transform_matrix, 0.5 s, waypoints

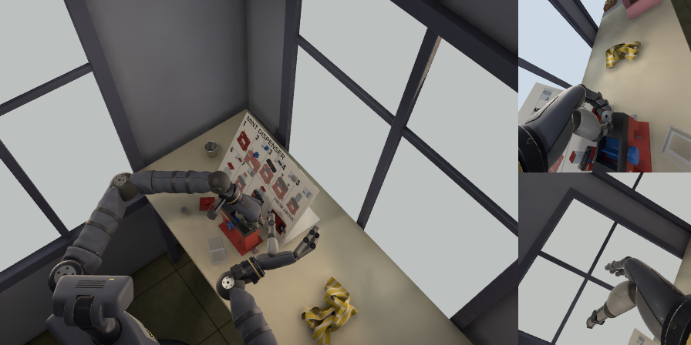R 545 -203 552, 89 39 23, 40 -92 0, 96, tips 15 -12 123, 21 106 124, 4 106 125, -13 107 122, -28 104 102. L 603 13 173, 1 0 -100, -37 93 0, 18, tips 13 -30 124, 24 -63 126, 5 -62 125, -10 -43 56, -22 -42 51. Base. Camera 68 -523 1686, 40 36 -84, 67 -74 0
right matrix: -0.206 0.403 0.892 0.545 -0.095 -0.915 0.391 -0.203 0.974 -0.004 0.227 0.552; gripper: 0.096; thumb: 0.015 -0.012 0.123; index: 0.021 0.106 0.124; middle: 0.004 0.106 0.125; ring: -0.013 0.107 0.122; little: -0.028 0.104 0.102
left matrix: -0.930 -0.366 0.012 0.603 -0.366 0.930 0.004 0.013 -0.012 0.000 -1.000 0.173; gripper: 0.018; thumb: 0.013 -0.030 0.124; index: 0.024 -0.063 0.126; middle: 0.005 -0.062 0.125; ring: -0.010 -0.043 0.056; little: -0.022 -0.042 0.051
base: 0.000 0.000 0.000

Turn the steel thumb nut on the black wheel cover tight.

right matrix: -0.208 0.408 0.889 0.544 -0.098 -0.913 0.396 -0.203 0.973 -0.005 0.230 0.553
left matrix: -0.889 0.458 -0.003 0.600 0.458 0.889 0.002 0.012 0.004 0.000 -1.000 0.174; gripper: 0.003; thumb: 0.015 -0.036 0.123; index: 0.023 -0.059 0.125; middle: 0.005 -0.060 0.124; little: -0.021 -0.041 0.051
base: 0.000 0.000 -0.001
